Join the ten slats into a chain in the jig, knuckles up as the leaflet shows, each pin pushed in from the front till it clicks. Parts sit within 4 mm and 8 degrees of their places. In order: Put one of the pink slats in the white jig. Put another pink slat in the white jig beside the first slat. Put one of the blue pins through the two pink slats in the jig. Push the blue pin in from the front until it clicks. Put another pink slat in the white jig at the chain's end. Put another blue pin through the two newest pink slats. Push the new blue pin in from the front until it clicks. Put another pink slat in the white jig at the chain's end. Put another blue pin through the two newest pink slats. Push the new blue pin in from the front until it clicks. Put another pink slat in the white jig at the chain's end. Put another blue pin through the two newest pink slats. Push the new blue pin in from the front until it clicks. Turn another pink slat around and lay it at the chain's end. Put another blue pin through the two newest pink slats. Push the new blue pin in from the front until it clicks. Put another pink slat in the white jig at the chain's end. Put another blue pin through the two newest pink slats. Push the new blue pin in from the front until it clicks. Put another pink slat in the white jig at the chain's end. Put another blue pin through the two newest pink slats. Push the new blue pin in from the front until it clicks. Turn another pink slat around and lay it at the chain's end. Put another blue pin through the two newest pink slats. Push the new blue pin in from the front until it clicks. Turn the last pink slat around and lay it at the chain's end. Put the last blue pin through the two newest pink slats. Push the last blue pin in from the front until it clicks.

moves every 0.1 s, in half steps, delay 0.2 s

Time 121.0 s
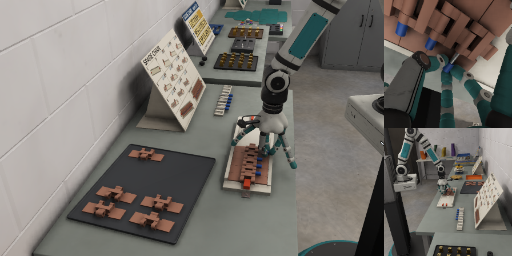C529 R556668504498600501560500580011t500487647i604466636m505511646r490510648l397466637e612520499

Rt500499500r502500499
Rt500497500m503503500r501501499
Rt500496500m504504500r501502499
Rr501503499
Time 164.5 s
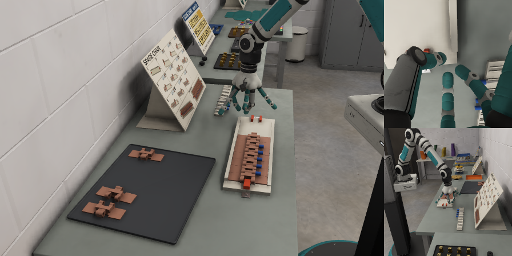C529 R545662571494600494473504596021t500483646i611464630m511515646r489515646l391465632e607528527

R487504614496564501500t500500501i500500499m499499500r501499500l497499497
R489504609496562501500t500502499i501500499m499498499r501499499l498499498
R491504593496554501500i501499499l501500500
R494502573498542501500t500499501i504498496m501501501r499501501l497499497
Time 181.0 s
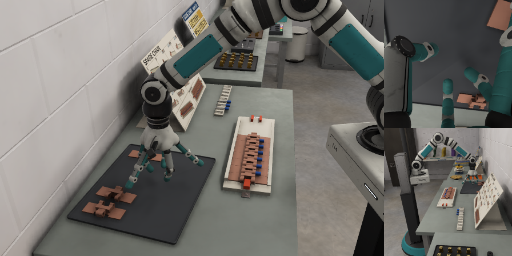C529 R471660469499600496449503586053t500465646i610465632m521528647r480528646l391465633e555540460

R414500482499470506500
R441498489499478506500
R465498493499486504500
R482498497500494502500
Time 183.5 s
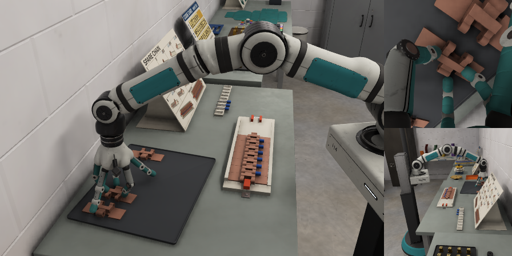C529 R443670463498600494423502564042t500471647i610465632m517524647r483523646l391465633e538567458

Rt500504499i499500501m498496499
Rl499500499
Rl498499498
Ri499501501
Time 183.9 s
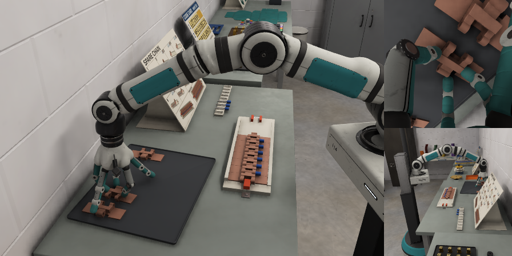C529 R443670463498600494423502564040t500472646i608465633m516524646r484522645l395466636e537567458

R502490500
R502474500
R505458503
R509452506500498500500
R523458516
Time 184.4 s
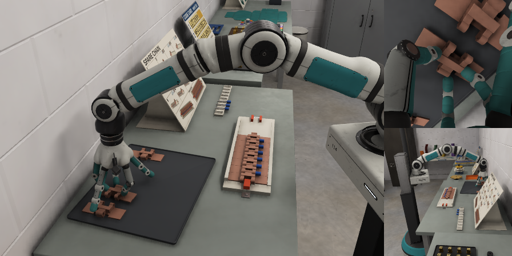C529 R443668463498600494423502564040t500472647i607466635m516524647r484522645l397466638e538566458

R543474532499498498500
R570486551499498496500
R590494566499496496500
R603496574499494496500
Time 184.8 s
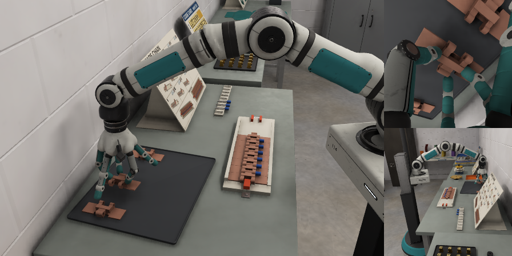C529 R447660466499600494423503563040t500472647i607466635m517524647r484522645l397466638e542558460

R606498577499494496500
R608500577499496496500m499495498
R608500577500496494500
R608500577500496494500
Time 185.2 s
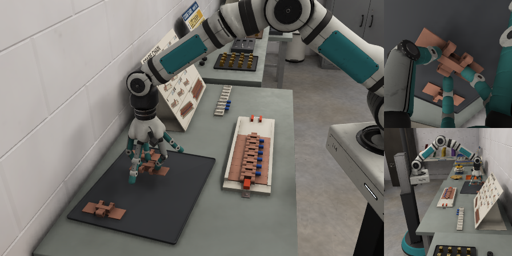C529 R468659481501600493420505560040t500472647i607466635m517524647r484522645l397466638e553544466

R606498579497494495500
R608498579497494495500
R608500577500496494500
R606500577500496494500
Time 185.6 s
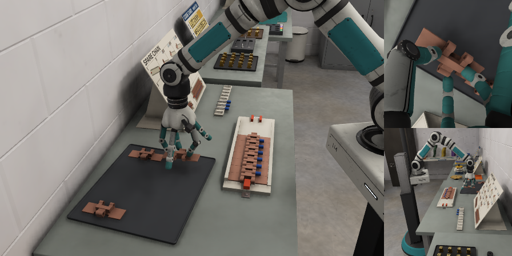C529 R491660498505600492419508557040t500472647i607466635m517524647r484522645l397466638e564535473

R606498577500494494500
R606498577500494494500
R608500577500496494500
R606500577499496496500
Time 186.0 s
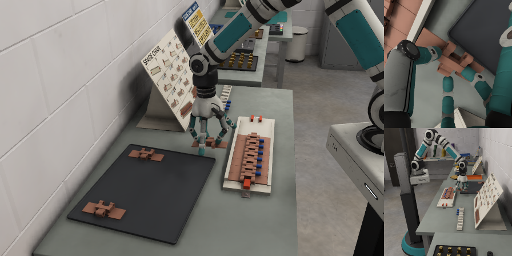C529 R514660514508599491417512554040t500472647i607466635m517523647r484522645l397466638e574530480

R604500576499494496500
R596498570499496496500
R580498558499496496500
R559498542
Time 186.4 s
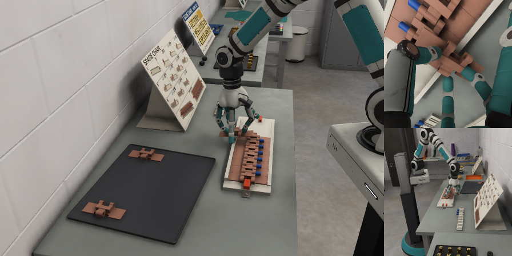C529 R537660530511599490415515551040t500472647i607466635m517523647r484522645l397466638e583528486

R539500526501498496500
R525500517
R516498510
hold
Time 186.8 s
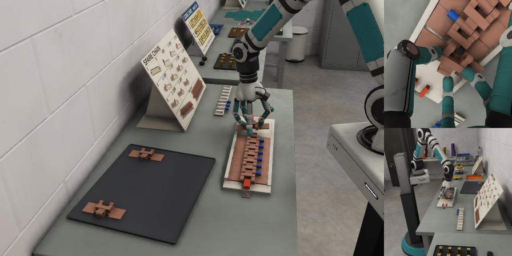C529 R550660540513599489414517549040t500472647i607466635m517523647r484522645l397466638e588528490

R502498500
hold
hold
R502498499
hold
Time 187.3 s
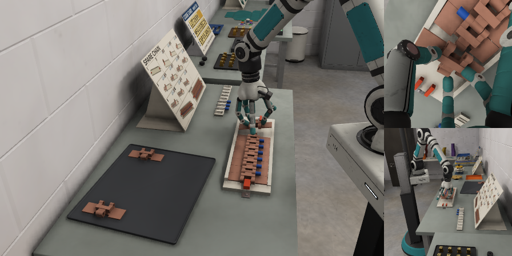C529 R552660542514598490415518549040t500472647i607466635m517523647r484522645l397466638e588528491

hold
R503498497
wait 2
R500498498
hold
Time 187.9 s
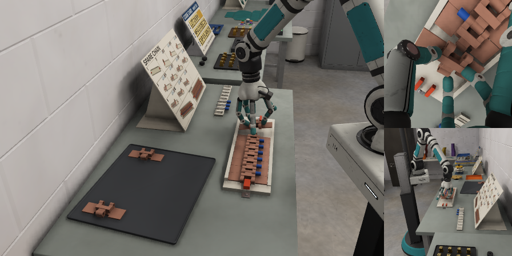C529 R552660541514598490415518549040t500472647i607466635m517523647r484522645l397466638e589528490

hold
R500504498502502499500
R500512500503504497500
R502514500
R502512500
R498506500
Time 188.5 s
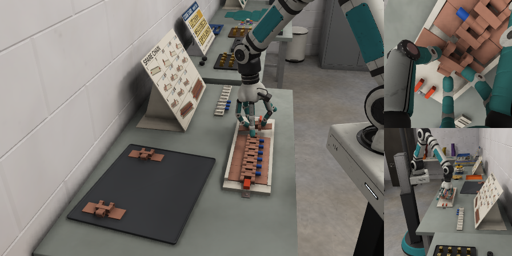C529 R552662541516598490416518550040t500472647i607466635m517523647r484522645l397466638e588528491

R496502499
R498502500
hold
R504502499
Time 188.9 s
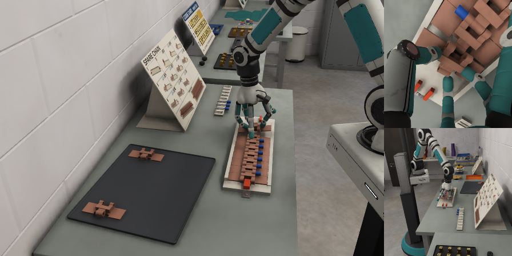C529 R552664542516598491416518550040t500472647i607466635m517523647r484522645l397466638e587529492

hold
R505504497501502502500
R504508499502502509500
R504508499504500516500
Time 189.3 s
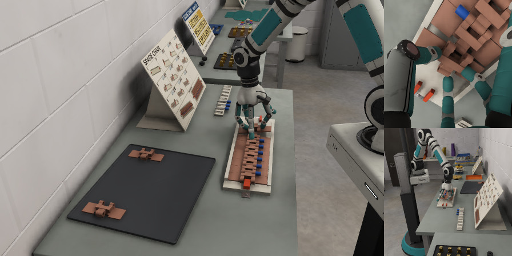C529 R552664542515598491416518551040t500472647i607466635m517523647r484522645l397466638e586529492

R507506498504500517500m497496498
R505504497504500517500
R502504499504500516500
R502506499
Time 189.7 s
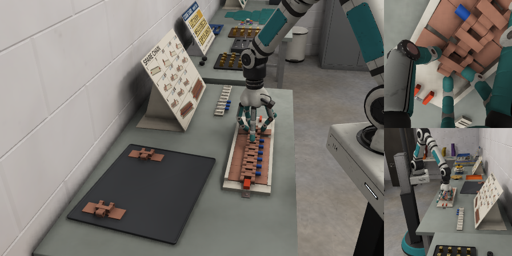C529 R553667542505600493415508552040t500472647i607466635m517524647r484522645l397466638e589528492

R503506497501500504500
hold
R501500496t500502499m499496499l497499498
Rt500501500m500499500l499500499
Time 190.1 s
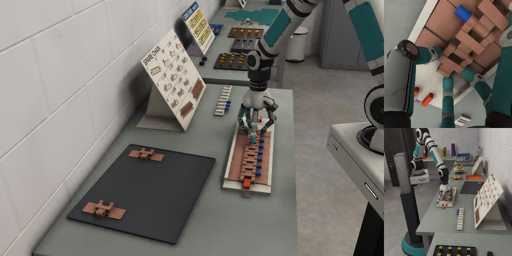C529 R553668541499600495414502552040t500472647i607466635m516524647r484522645l397466638e591527491

Rt500499500m500501500l499500500
Rr499501500l501500501
Rt500499500m501501500
Rt500499500r499502500
Rt500497500m502502500r498503500
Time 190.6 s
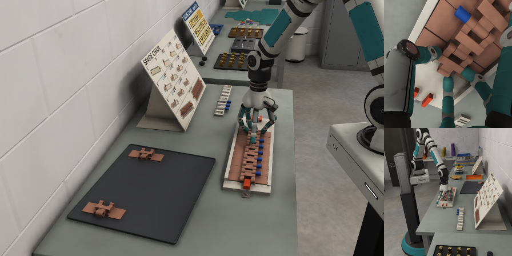C529 R553668541499600495414502552042t500471647i607466635m517525647r484523645l396466637e591527491

Rr499501500
Rm502503500
Rm502502500
Rm502502500
Rm501500500
Rm500499500
Rm499499500
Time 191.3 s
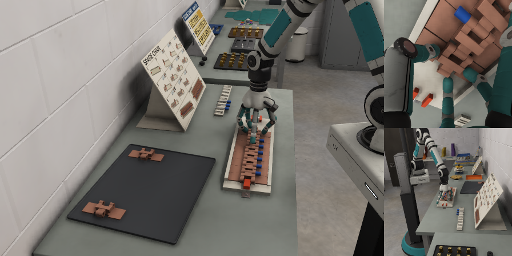C529 R553668541499600495414502552047t500468647i607466635m519527646r482524645l397466638e591527491

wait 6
R500486500
R500472500
R499464504500504502500i503499498r499501501l496499497
R499466510500510502500t500502500i506498494m500498500l490497491
R494478530500520500500t500505500i505498495m498496500r501498501
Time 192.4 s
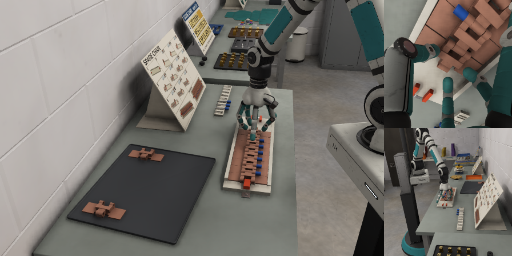C529 R552664541499600495414502552047t500468647i607466635m519527646r482524645l397466638e592526490

R490490547500534500500t500509500m496493500r504495501
R484502570498550500500t500510500m494491500r506492500l496499496
R482504588498562501500t500511500m493490500r507491500
R478506604498572501500t500505500m497496500r503495500
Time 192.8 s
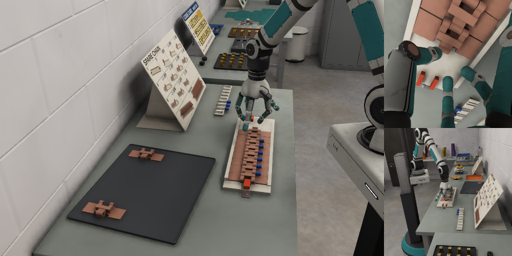C529 R551661549497600495426501568038t500474647i609465633m516522647r484522647l391464632e593526491

R478506612496580501500t500504500m497496500r503496500
R477506616496584501500t500503499i503499497m498498499r502498499l497499497
R477506616496584501500t500504498i501500499m498497498r502497498l499500499
R476506609496580501500t500501500i503499497m499499500r501499500l496499496
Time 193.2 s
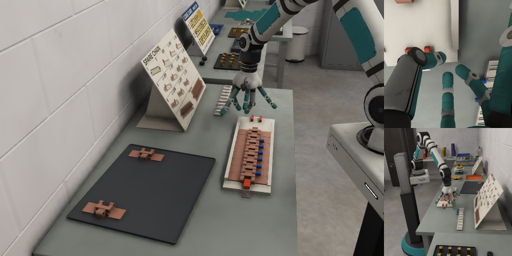C529 R546662572494600494473505596021t500482647i609465632m511515647r489515647l391464633e589536504

R478506602495574503500t500499501l496499496
R481504584495562503500m500500501r500500501l496499496
R488502565498550501500t500499500
R491500543500534500500
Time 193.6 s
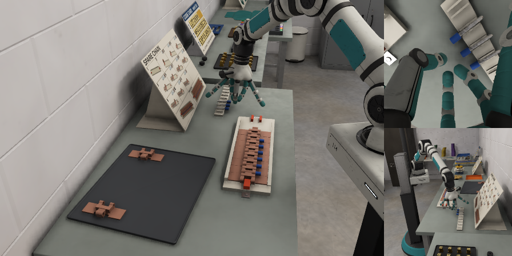C529 R540664597489599493534510594018t500484647i609465633m510514647r490514647l392465633e586555519

R495498528500520500500l494498494
R497498512i504499496
R500498502500502502500
Rl496499496
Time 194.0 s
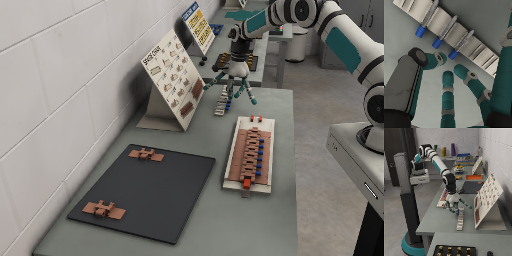C529 R539664604488599494550511586018t500483646i609465633m510514647r490514647l391465633e586561523

R502498499l496499496
R500500498502500500500
R496504499506500500500
R492508500509500498500
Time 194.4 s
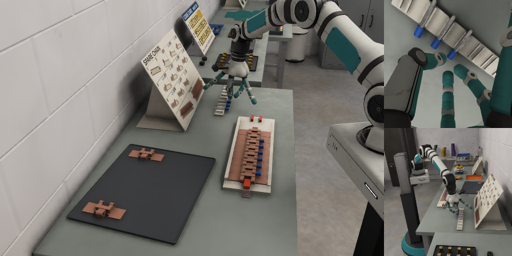C529 R538664604488599494550511586018t500483646i609465633m510514647r490514647l390465632e586561523

R492516500507500498500
R496526499504500499500l496498496
R500526498
R500520498l497499497
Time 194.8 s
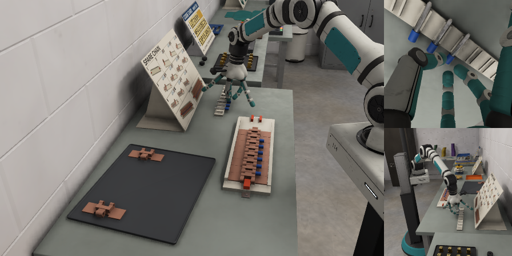C529 R537667605489599499550507586018t500483646i609465633m510514647r490514647l389464631e584561522

R500510498l500500499
hold
Rl498499498
Rt500501500m499498500r501498500l497499498
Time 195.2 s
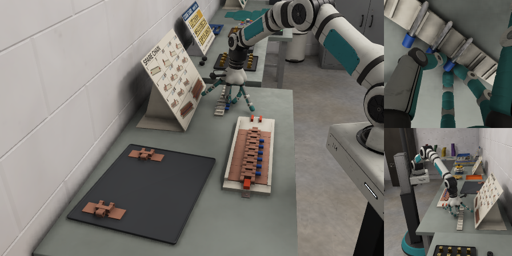C529 R537671605489599499550506586018t500483646i609465633m510514647r490514647l389464631e584563523

Rt500505500m497496500r503496500
Rm497496500r503496500
Rt500505500m497495500r503495500
Rt500500499r503495500
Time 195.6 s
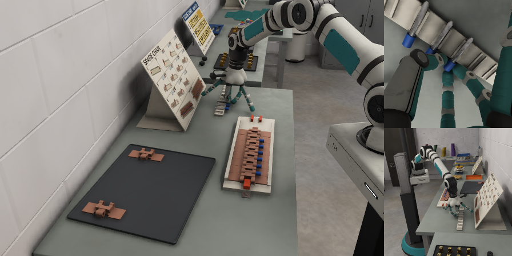C529 R537671605489599500550506586013t500486647i609465633m508512647r491512647l388463630e584563523

Rt500502498i503499497m498498498r502498498
Ri502499498l502501502
Rt500503499i501499499r501500498l504501504
hold
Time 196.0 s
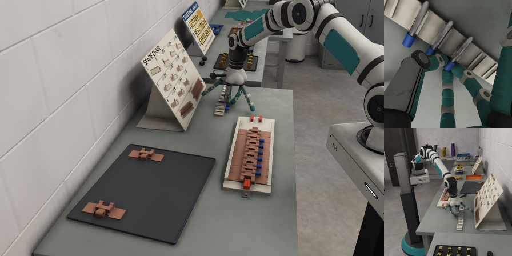C529 R537671605489599499550506586009t500486647i609465633m508510647r493509647l387463629e584563523

Rl504501503
Rm499498499l501500501
R502494499
R502482499l501501501
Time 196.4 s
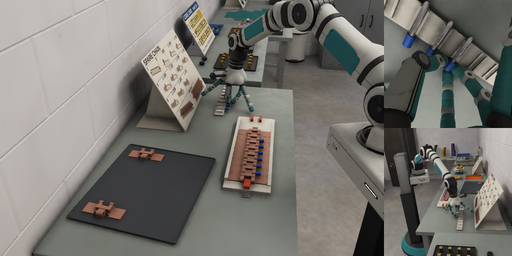C529 R537671605489599499550506586010t500487647i610464632m508510647r492510647l392465633e584563523

R502468499l500500499
R503458495
R505454487l501500500
R517464467500500498500
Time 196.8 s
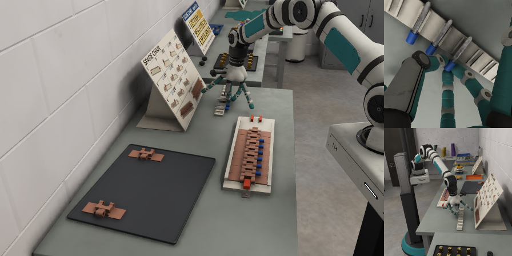C529 R537667605489599500550506586010t500487647i610464632m508510647r493510647l392465633e584561522

R529480443
R542492418500500498500
R551496399
R555498390500502498500
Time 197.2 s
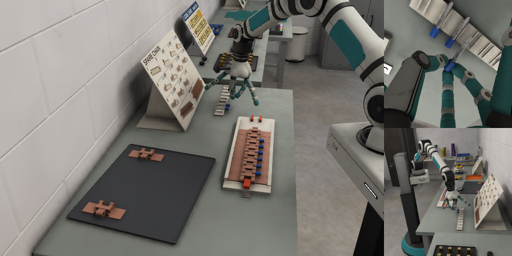C529 R541662596489599500550505586010t500487647i610464632m508510647r493510647l393465634e587551517

R556498386499502496500
R558500385
R558500387499500496500
R558500387
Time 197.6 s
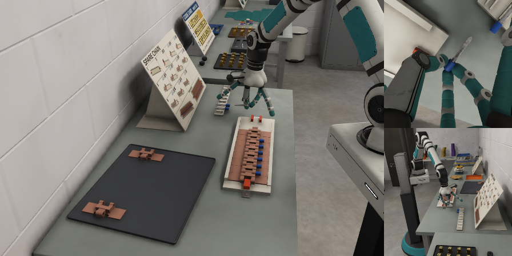C529 R554662570491600501551504586010t500487647i610464632m508510647r493510647l393465634e594532501

R556500386
R554500388499502498500
R550500395499502496500
R538508415
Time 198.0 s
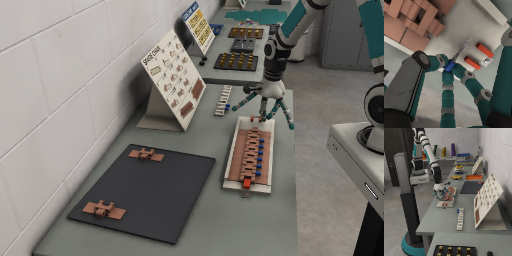C529 R565662549493600501552503586010t500487647i610464632m508510647r493510647l393465634e599524490

R525518436499500496500
R512522462
R501522480
R498516491499500498500
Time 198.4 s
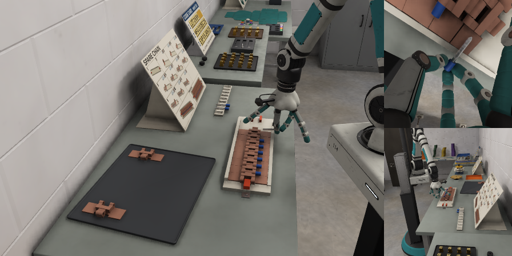C529 R572664532495600501552501585010t500487647i610464632m508510647r493510647l393465634e603519480

R497510495
hold
R500502500
hold
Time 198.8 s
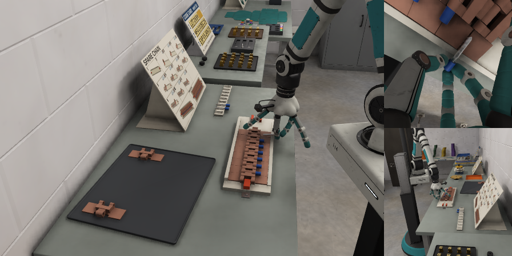C529 R571668530497600501552501585010t500487647i610464632m508510647r493510647l393465634e601520482

hold
R496498499500504500500
R492498498500506498500
R492498498
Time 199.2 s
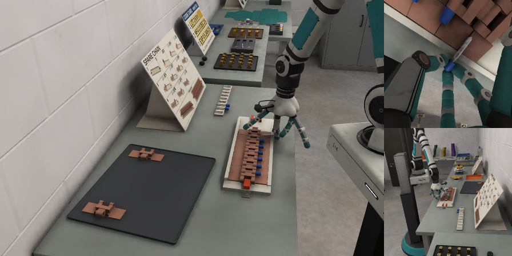C529 R571668530497600501553501585010t500487647i610464632m508510647r493510647l393465634e601520482

R494500500
R493500502
R493498502
R492498500
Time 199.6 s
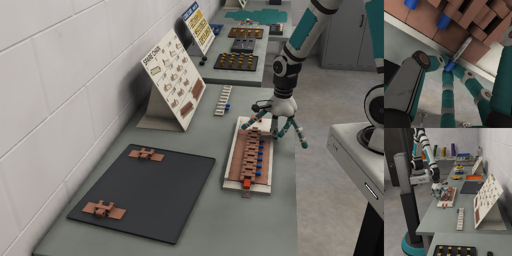C529 R570668530498600501554501584010t500487647i610464632m508510647r493510647l393465634e600520482

R494498500
hold
R500500500
hold
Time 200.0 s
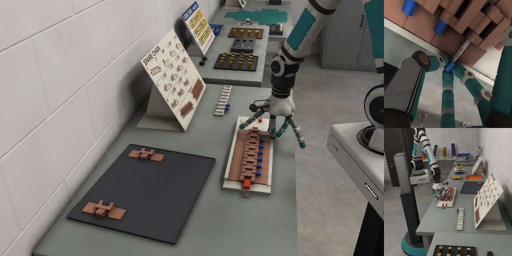C529 R568668531498600501554501584010t500487647i610464632m508510647r493510647l393465634e600520482

hold
R492498500t500504498i499500500r500499500l500500501
R483498502m498498499r501499500l501501501
R477500502i499500501l502501502
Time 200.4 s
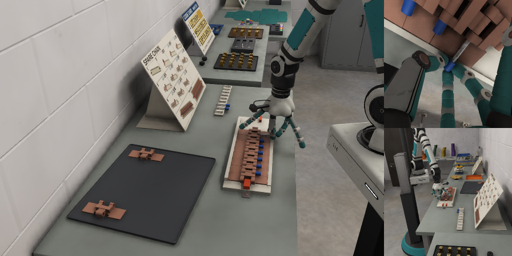C529 R568668531498600501554501584010t500487647i610464632m508510647r493510647l393465634e599520483

R478500505i501500499r501498499l503501502
R483498504m499497498
R484500504t500502499i501500499m500497499
R487500503t500501500i500500501m501499500r502499499l499500500
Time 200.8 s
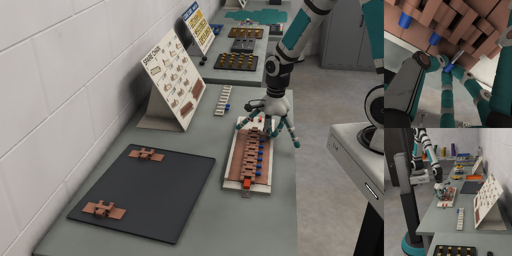C529 R564668531498600501554501584011t500488646i607465635m506511647r490511648l395466636e598521483

Rt500499500i498500502m501500500r502500499l499500499
Ri499500501m501501500r501500500
Rt500499499i499500501m501501500r502501499
Rt500499499m502501500r502501499l501500500
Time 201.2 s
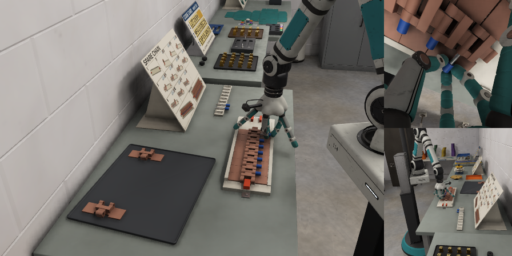C529 R562668532498600501555501584013t500487647i607465635m506512647r488512648l394466636e597521483

Rt500497500m502503500r501503499l501500500
Rt500496500m503504500r500504499l495498496
Rm503504500
Rt500499500m502502500
